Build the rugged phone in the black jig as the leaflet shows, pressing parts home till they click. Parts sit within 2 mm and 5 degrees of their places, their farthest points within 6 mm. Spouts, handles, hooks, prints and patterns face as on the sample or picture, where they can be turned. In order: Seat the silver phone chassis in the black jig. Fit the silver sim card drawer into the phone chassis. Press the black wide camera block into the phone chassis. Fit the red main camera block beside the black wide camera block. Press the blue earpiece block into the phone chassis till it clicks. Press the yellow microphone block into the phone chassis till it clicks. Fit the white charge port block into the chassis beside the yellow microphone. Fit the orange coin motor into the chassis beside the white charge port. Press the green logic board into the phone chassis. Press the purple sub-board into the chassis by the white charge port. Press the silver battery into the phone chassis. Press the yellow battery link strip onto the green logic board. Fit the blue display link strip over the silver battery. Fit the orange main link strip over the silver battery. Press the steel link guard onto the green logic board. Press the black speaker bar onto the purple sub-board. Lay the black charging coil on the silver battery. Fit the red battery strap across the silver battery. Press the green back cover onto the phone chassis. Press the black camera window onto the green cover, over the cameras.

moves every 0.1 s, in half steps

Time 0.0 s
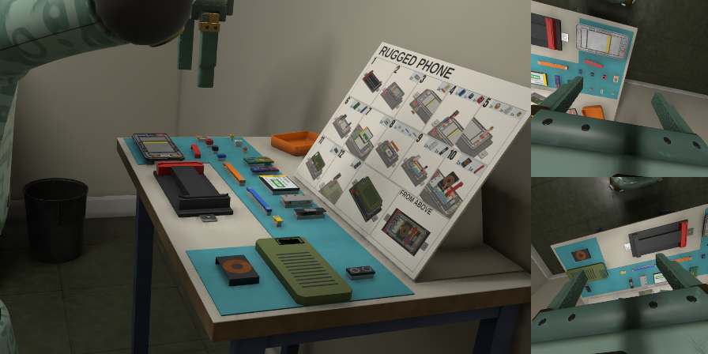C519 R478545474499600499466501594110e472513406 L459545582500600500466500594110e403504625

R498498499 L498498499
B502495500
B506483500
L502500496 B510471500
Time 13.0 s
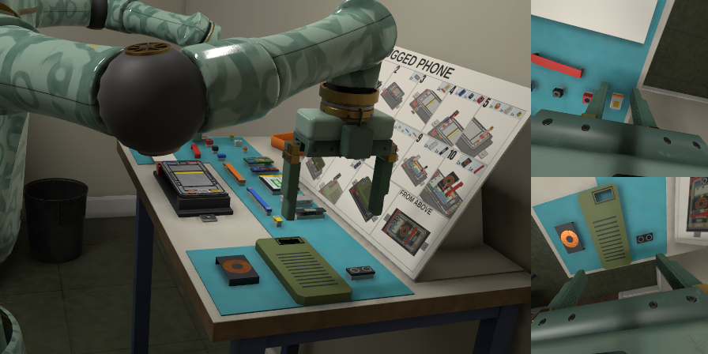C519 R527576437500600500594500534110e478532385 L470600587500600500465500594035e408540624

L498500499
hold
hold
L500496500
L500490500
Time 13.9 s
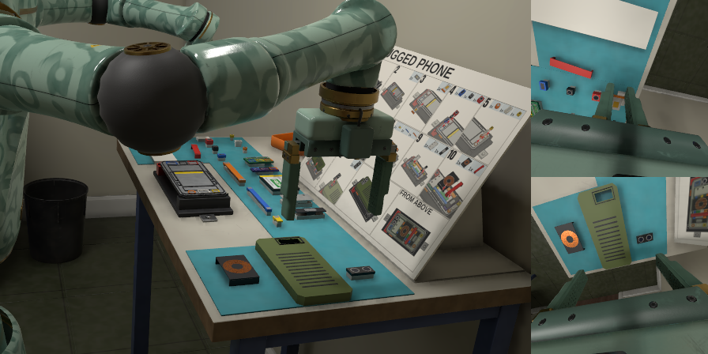C519 R527576437500600500594500534110e478532385 L470595584501600500465500594019e409536623

L479464410
L476472400
L476480395
L476486395e562486458
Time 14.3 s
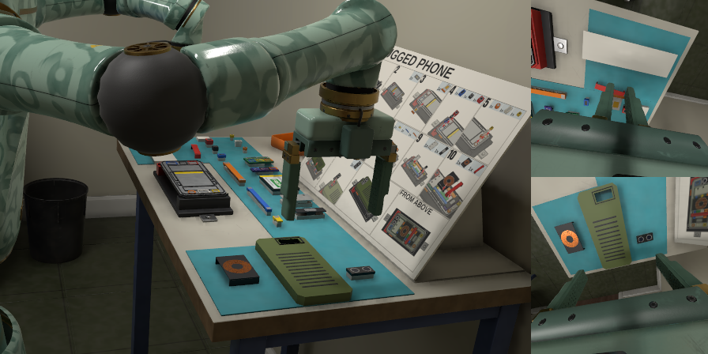C519 R527576437500600500594500534110e478532385 L465588562501600501465500594019e419530618

L476492395
L477496394
L477500394
L477506394
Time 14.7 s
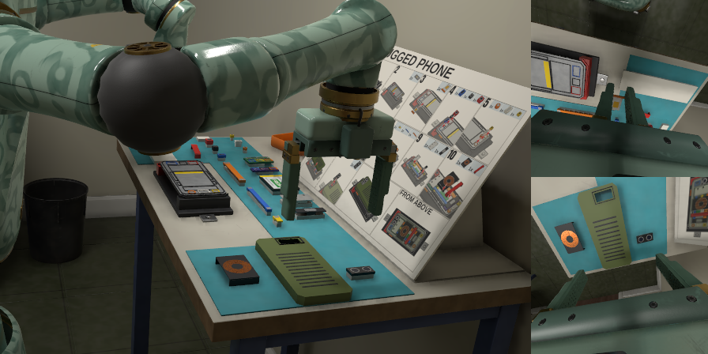C519 R527576437500600500594500534110e478532385 L460587539500600501465499594019e434527606

L476512395
L476520400e559506421
L479526408e552518422
L485528434
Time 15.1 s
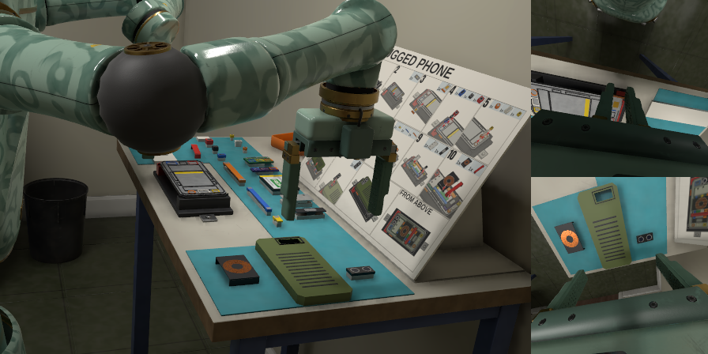C519 R527576437500600500594500534110e478532385 L456591518500600501465499594019e447527588

L492524464
L498514486
L500504496
hold
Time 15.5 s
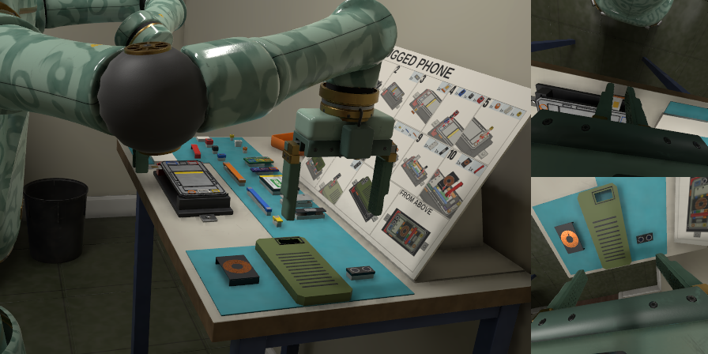C519 R527576437500600500594500534110e478532385 L455594513500600500465500594019e449529584

hold
hold
L502502501501498498500
L505504502
L505504502
